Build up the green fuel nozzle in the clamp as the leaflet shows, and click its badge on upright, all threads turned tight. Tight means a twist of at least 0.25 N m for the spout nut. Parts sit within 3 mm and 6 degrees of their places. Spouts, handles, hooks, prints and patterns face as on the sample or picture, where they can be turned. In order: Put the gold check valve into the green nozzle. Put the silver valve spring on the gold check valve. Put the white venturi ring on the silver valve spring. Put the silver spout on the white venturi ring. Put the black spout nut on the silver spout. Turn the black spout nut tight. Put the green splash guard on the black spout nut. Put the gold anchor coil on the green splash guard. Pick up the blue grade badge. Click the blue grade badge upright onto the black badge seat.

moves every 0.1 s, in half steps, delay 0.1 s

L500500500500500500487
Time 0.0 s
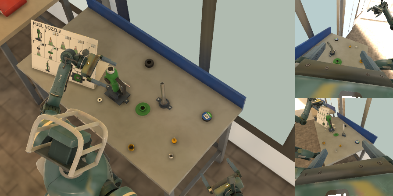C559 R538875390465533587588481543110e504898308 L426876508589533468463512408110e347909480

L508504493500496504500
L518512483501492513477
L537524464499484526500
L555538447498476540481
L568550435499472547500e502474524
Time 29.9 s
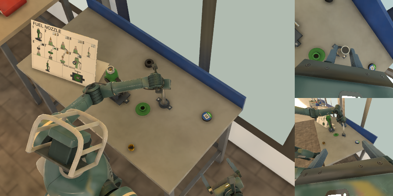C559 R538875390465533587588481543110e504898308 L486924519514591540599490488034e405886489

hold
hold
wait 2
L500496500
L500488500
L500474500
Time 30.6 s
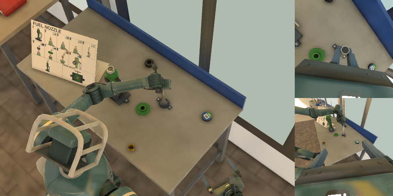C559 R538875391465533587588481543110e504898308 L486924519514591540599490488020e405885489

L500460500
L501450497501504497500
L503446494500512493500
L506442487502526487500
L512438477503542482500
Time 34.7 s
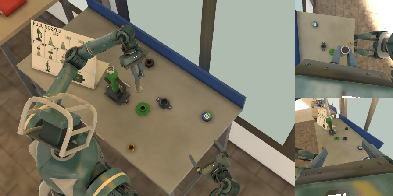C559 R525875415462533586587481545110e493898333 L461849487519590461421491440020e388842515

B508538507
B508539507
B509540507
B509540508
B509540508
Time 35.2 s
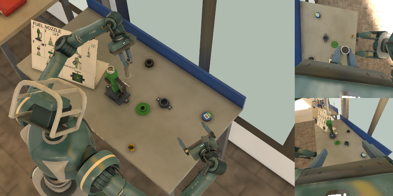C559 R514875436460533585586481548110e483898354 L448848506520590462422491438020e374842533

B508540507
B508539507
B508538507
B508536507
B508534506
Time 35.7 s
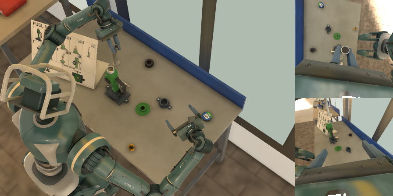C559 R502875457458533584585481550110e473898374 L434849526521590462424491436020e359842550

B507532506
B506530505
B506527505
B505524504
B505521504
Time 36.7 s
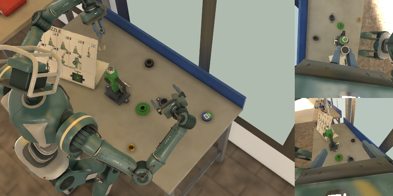C559 R487875481455533583583481552110e462898395 L417848547522590463426491433020e343842568

hold
hold
hold
hold
L506508484500502500500e496496500
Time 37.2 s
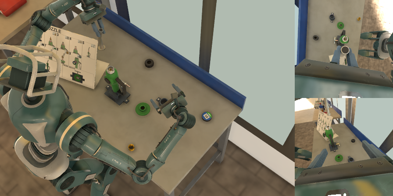C559 R487875481455533583583481552110e462898395 L417849547522590463426491433020e343842568

L512520464500504500500e497492499
L521534438500512500500
L527542422500518500500
L523538429500518500500
L515526450500514500500
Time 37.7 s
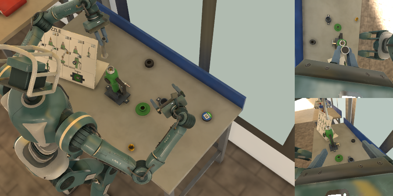C559 R487875481455533583583481552110e462898395 L422856534518590461420491441020e348844567

L507512475
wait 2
L500500500
hold
L505504496
L509506490
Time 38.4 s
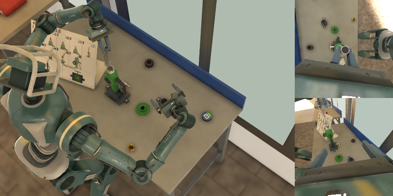C559 R487875481455533583583481552110e462898395 L423859529517590461417491444020e350845566

L511512484
L511516484
L507518490
L503516497
L500514500
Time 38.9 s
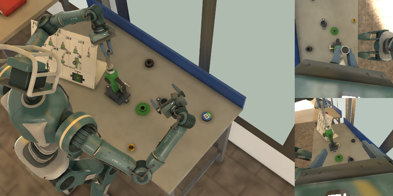C559 R487875481455533583583481552110e462898395 L425863526517590461417491444020e351847565

L500514500
L500510500
L500506500
L500504500
hold
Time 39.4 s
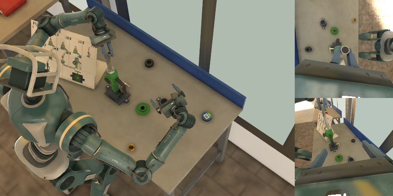C559 R487875481455533583583481552110e462898395 L425865526517590461417491444020e351848566

hold
L500504500498500501518
hold
hold
hold
R500506509498504501494 L501494502
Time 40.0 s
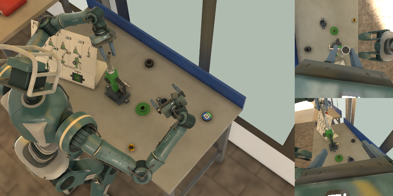C559 R487875481455533583583481552110e462898395 L425865526516590460417490444038e351849566

R495516524495508502500 L500484504
R490532551492516506490 L498466505
R487550578487526510500 L497446508499500498500
R483566599483532512494 L486426508498500495500
R480572607483532512500 L468414507491500491500
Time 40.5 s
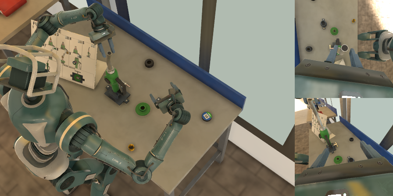C559 R485884494466538586591489541094e461901398 L425857527517590460417491444038e351843565

R477574611484530509495 L448406506487498486500
R476574613486528508500e493532562 L433402506484498483500
R476574613490526507494e489536573 L425404505483498481500
R477576611492524506500e482536578 L423410504483500481500
R477578611493520503495 L433424501486500482500
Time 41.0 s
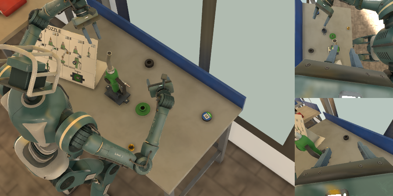C559 R479903523484546587598501518081e459909414 L409832529530581450417496444038e337839569

R477578611495516502500 L452446500487500486500
R477578611496514502500 L473470499492502492500
R477578611500512500500
R475578612502508499500 L497498499
R474580610504504498500
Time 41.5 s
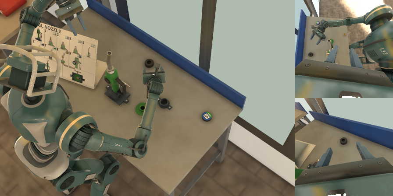C559 R473923551494549587600503506076e451915437 L400822529536574444417499445038e332838571

R474576608505502498500
R474574604507500495500
R479562586507498495500
R486546561505498496500
R493528534
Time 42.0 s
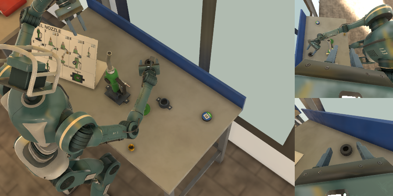C559 R467941577495544589600500506076e442912459 L400822529536574444417499445038e332838571

R498512514
hold
hold
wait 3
R502502499
hold
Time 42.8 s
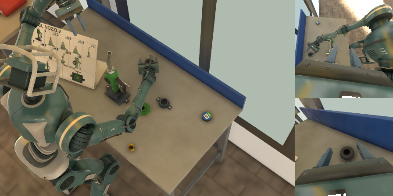C559 R466944580495544590600500506076e441911462 L400822529536574444417499445038e332838571

hold
R500500500
hold
R500502500502500499496
R501506502
R500512504500500500495
R501518508
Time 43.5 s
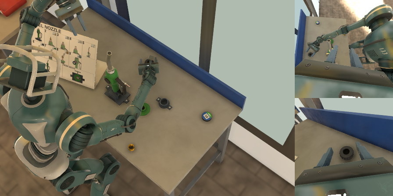C559 R467945580495543590600499506069e440911462 L400822529536574444417499445038e332838571

R502528510
R503532512
R503530512
R501524508
R502516505500500500497
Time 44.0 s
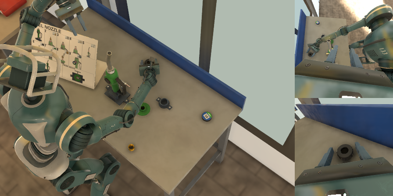C559 R467952583495543590600499506068e437907469 L400822529536574444417499445038e332838571

hold
hold
R500502500
hold
hold
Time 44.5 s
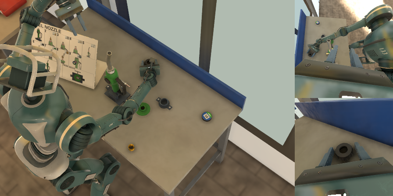C559 R467954583495543590600499506065e437906471 L400822529536574444417499445038e332838571

R500498500
hold
hold
hold
R500500500500500500460
R500500500500500500460
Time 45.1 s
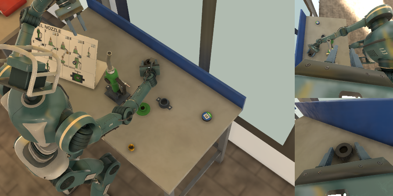C559 R467953583495543590600499506064e437906470 L400822529536574444417499445038e332838571

R500500500500500500460
R500500500500500500460
R500500500500500500490
R500500500500500500490
R500494500500500500490
R500484500
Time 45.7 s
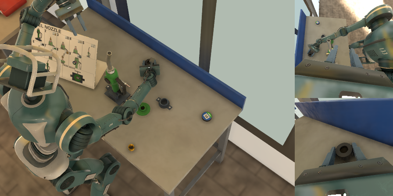C559 R467953583495543590600499506051e437906470 L400822529536574444417499445038e332838571

R499464498505502496500
R496438491513504490500e509538450
R487412482520506485500e508548433
R479392472521506484500e503548429
R465384470512502492500e496536447
